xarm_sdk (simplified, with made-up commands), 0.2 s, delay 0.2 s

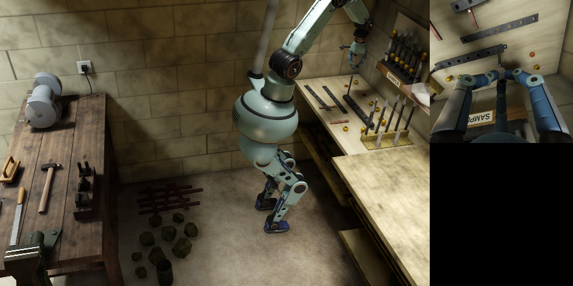R 462 206 921, 4 4 -100, 71 71 6, 12, tips 0 -13 146, 13 7 146, -12 6 146. Base. Camera -709 -1612 1963, 16 77 -62, 98 -20 0
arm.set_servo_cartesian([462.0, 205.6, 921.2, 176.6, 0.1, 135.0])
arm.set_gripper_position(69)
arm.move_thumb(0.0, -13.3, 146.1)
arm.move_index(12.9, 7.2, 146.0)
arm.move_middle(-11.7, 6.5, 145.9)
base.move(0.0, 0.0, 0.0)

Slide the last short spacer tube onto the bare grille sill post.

arm.set_servo_cartesian([462.0, 204.5, 914.4, 176.7, 0.2, 135.0])
arm.set_gripper_position(0)
arm.move_thumb(0.0, -5.5, 142.2)
arm.move_index(3.0, 1.3, 141.0)
arm.move_middle(-2.6, 0.8, 140.9)
